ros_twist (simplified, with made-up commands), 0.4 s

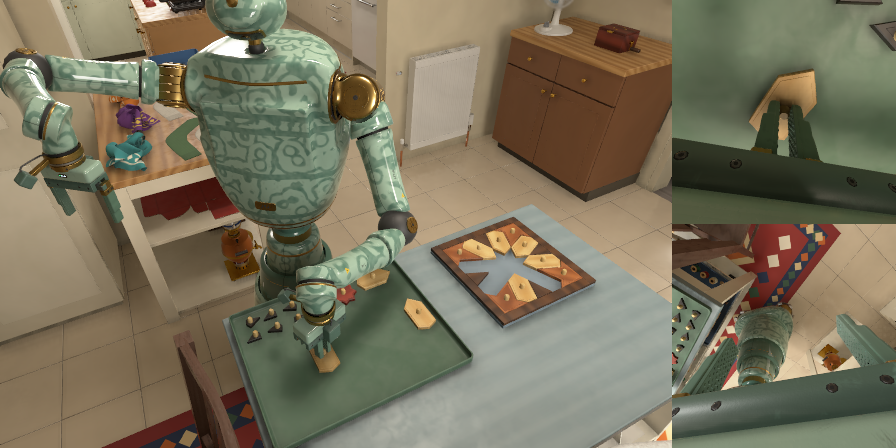R 424 -249 1120, 0 0 -100, 0 -100 0, 110. L 447 242 830, 0 -1 -100, -88 48 -1, 12. Base. Camera 998 463 1670, -74 -23 -63, -26 96 -5

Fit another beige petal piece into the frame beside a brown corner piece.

right_twist: {linear: {x: 0.000, y: 0.000, z: 0.000}, angular: {x: 0.00, y: 0.00, z: 0.00}}
right_gripper: {position: 0.110}
left_twist: {linear: {x: 0.002, y: 0.001, z: 0.039}, angular: {x: 0.00, y: 0.00, z: 0.00}}
left_gripper: {position: 0.000}
cmd_vel: {linear: {x: 0.000, y: 0.000}, angular: {z: 0.000}}
